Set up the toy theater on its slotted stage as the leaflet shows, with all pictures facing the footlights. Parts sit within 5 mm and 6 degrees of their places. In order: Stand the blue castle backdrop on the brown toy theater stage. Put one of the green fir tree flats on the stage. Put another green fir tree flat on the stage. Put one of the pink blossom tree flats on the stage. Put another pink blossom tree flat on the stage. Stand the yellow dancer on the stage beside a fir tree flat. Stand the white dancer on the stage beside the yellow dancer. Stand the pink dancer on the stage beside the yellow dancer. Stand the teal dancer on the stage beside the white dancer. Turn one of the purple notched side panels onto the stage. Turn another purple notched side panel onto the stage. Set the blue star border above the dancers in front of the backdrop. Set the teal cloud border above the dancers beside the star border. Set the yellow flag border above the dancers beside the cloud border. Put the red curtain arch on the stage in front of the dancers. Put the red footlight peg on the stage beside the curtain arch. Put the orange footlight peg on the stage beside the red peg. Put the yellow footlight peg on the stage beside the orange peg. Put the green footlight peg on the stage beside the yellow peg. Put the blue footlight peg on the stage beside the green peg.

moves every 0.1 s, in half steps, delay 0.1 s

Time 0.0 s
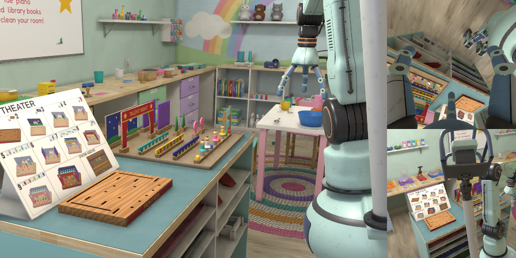C514 R590550587500600501468501405142t500418647i571541647m429541647e581461504

hold
R500496500
R500482500e500482500
R499466502e502464501
R497454501e503454499
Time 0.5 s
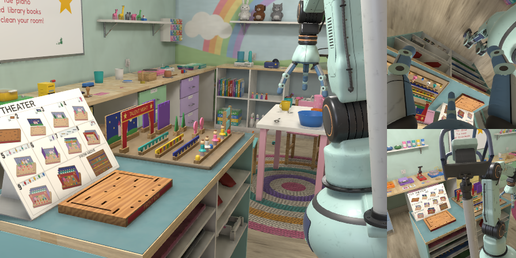C514 R590547587500600501468501405142t500418647i571541647m429541647e581460504

R497446501e502456496
R498450499e503456499
R498458499e502454501
R497462501499500502500e503452503
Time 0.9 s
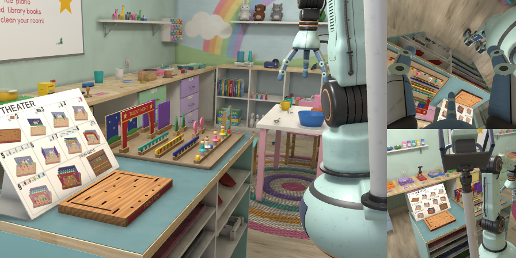C514 R589536587500600501468501405142t500418647i571541647m429541647e582450503

R499460502e504452502
R500464500500500500500e504454502
R503474499e505454504
R503490499501500498500e504468506
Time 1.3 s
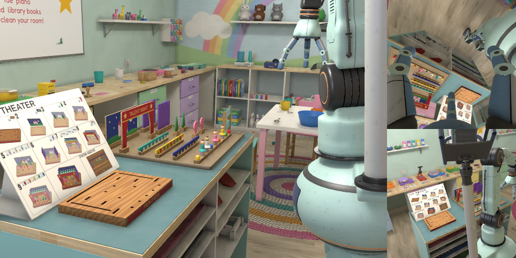C514 R589528587499600501468501405142t500418647i571541647m429541647e583440504

R503500499
hold
R505498498500500500500
hold
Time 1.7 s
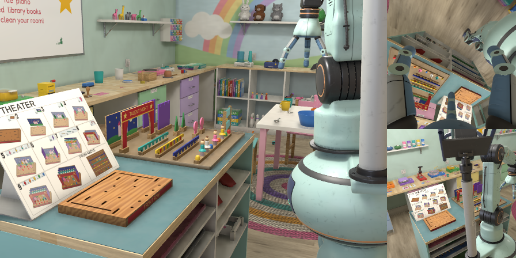C514 R590528587500600501468501405142t500418647i571541647m429541647e583436505

hold
B501498500
B502495500
B503491499
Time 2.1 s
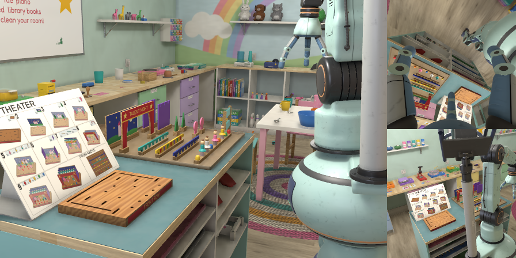C514 R590528587500600501468501405142t500418647i571541647m429541647e583436505

B504487499
B505483499
B506479498
B507476498
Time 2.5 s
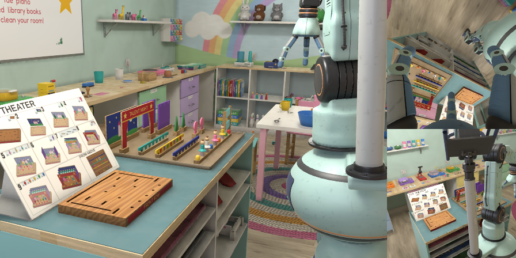C514 R590528594500600501468501405142t500418647i571541647m429541647e583436510

B508473498
B509470498
B510468497
B510466497
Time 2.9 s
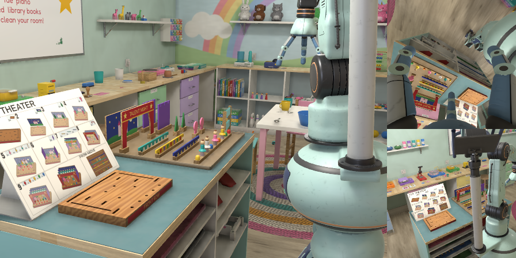C514 R591528606500600501467501406142t500418647i571541647m429541647e584436523

B511464497
B511463497
B511462497
B512462497
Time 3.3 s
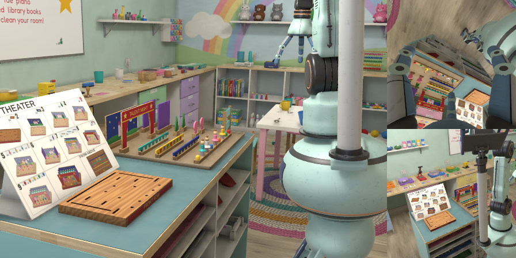C514 R593528623500600501466501406142t500418647i571541647m429541647e584436539

B512463497
B511463497
B511463497
B511464497
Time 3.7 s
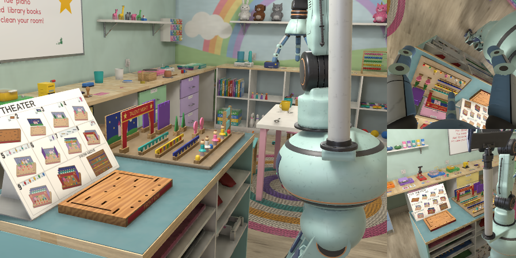C514 R594527640500600501465501406142t500418647i571541647m429541647e585436556

B510466498
B509469498
B509471498
B508473497
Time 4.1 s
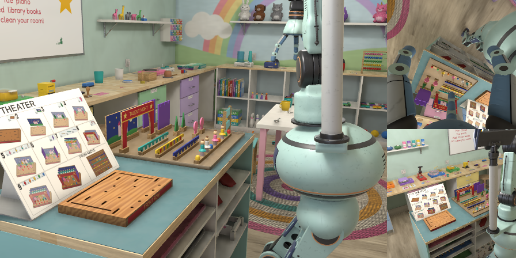C514 R596528656500600501465501406142t500418647i571541647m429541647e586436572

B507477498
B506480498
B505484499
B504487499
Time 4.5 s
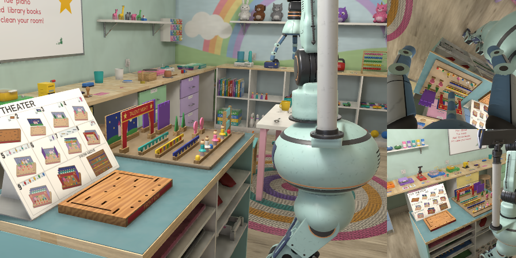C514 R597528666500600501464501407142t500418647i571541647m429541647e587436583

B503491499
B501495500
hold
hold
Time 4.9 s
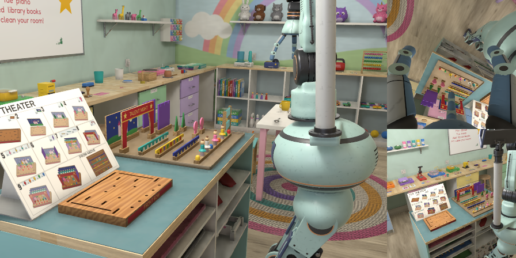C514 R598528670500600501464501407142t500418647i571541647m429541647e588436587

hold
hold
hold
hold
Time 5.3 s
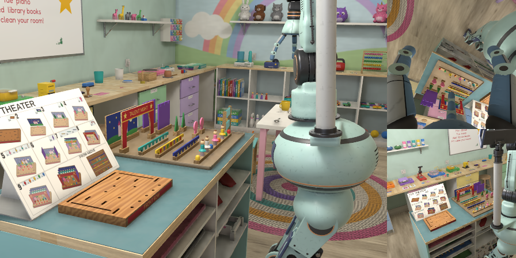C514 R598528669500600501464501407142t500418647i571541647m429541647e588436587

hold
R494486499500502500500t500511500i491495500m509495500
R483476499500504500500t500512500i490494500m510494500
R459482495500506500500t500511499i491495499m509495499
R435496494497510501500t500507499i491495499m509495499
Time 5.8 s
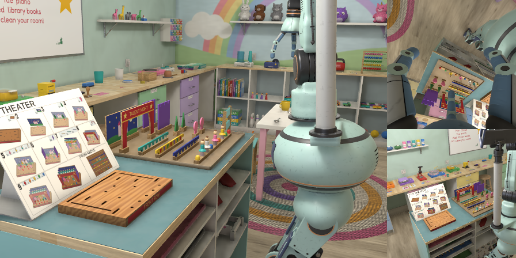C514 R596525669500600501463501407129t500427647i563536647m437536647e587436586

R414512491497514501500t500506500i490495500m510495500
R402522490497518501500t500505500i489494500m511494500
R396526489497522501500t500506500i489494500m511494500
R397526490497524501500t500507500i490494500m510494500
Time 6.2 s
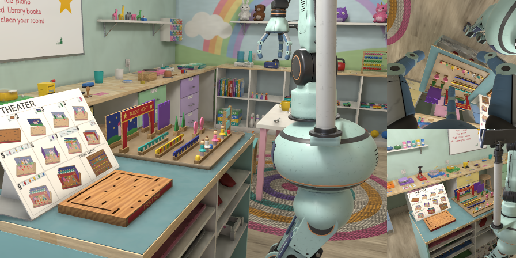C514 R578527667500600500453500412107t500436647i552530647m448530647e587436586

R396528489497524503500t500508500i490494500m510494500
R396528489497526503500t500508500i490494500m510494500
R396528489497528503500t500509500i490494500m510494500
R395528491497530503500t500509500i490494500m510494500
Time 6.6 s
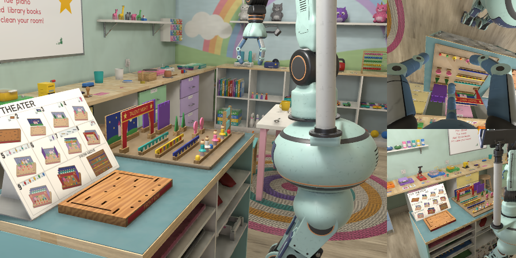C514 R555532664500600497438498422081t500445647i540523647m460523647e584436591

R395526491497530503500t500511500i490494500m510494500
R393528490497532503500t500512500i490494500m510494500
R394528489497532503500t500512500i490494500m510494500
R396528489497532503500t500512500i496497500m504497500
